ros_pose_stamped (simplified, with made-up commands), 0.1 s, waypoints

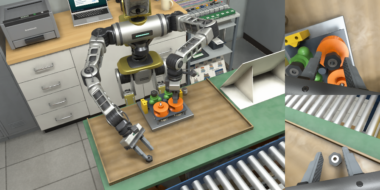R 712 -160 67, 49 49 -72, 70 -72 0, 41. L 495 49 136, 0 0 -100, 92 -40 0, 46. Base. Camera 1457 -288 1065, -74 14 -66, 26 96 -9
right_pose: {position: {x: 0.7124, y: -0.1600, z: 0.0667}, orientation: {x: -0.859, y: -0.349, z: -0.345, w: 0.143}}
right_gripper: {position: 0.0407}
left_pose: {position: {x: 0.4946, y: 0.0493, z: 0.1360}, orientation: {x: -0.837, y: -0.547, z: -0.001, w: 0.002}}
left_gripper: {position: 0.0456}
base: {forward: 0.0000, left: 0.0000, turn_left: 0.000}

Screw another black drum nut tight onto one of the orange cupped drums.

right_pose: {position: {x: 0.7118, y: -0.1596, z: 0.0675}, orientation: {x: -0.859, y: -0.349, z: -0.345, w: 0.143}}
left_pose: {position: {x: 0.4948, y: 0.0489, z: 0.1358}, orientation: {x: -0.837, y: -0.547, z: -0.004, w: 0.002}}
left_gripper: {position: 0.0176}
base: {forward: -0.0003, left: 0.0001, turn_left: 0.000}
